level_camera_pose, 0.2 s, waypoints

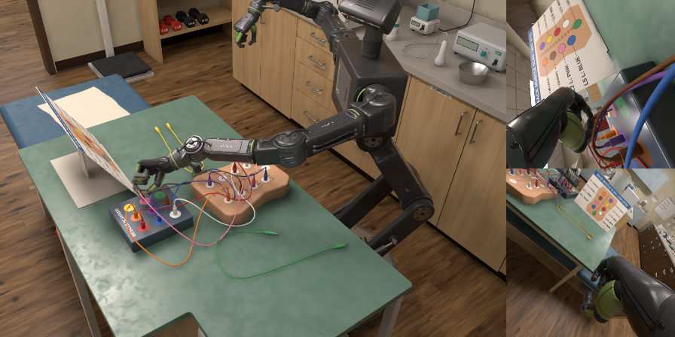R -17 880 1912, 1 100 -1, -76 0 -65, 11, tips 17 28 107, 17 66 108, 6 43 74, -10 40 66, -21 39 60. L -336 1000 1125, -44 47 -77, 87 0 -49, 0, tips 16 -38 107, 19 -53 109, 7 -45 62, -10 -43 56, -22 -42 51. Base. Camera 1989, 1 62 78, 100 -1 0
R496720728501600499424500435011t500500500i500500500m500500500r500500500l500500500 L416750531456547423587500451000t500500500i500500500m500500500r500500500l500500500 B500500500

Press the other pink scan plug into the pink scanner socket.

L417751533457548424587500451000t503487493i503513491r500500501l501501500
